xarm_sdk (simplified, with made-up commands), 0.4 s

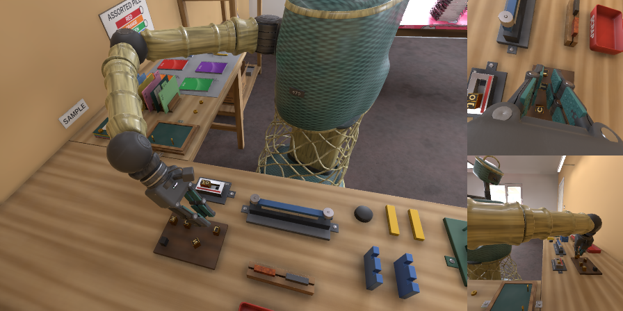R 758 56 84, -16 54 -83, 96 29 0, 17. Camera 896 328 612, -48 -47 -74, -64 77 -8
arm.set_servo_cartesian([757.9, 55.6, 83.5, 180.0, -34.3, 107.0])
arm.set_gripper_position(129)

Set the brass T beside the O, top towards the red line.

arm.set_servo_cartesian([757.6, 55.7, 86.9, 180.0, -34.3, 106.3])
arm.set_gripper_position(83)
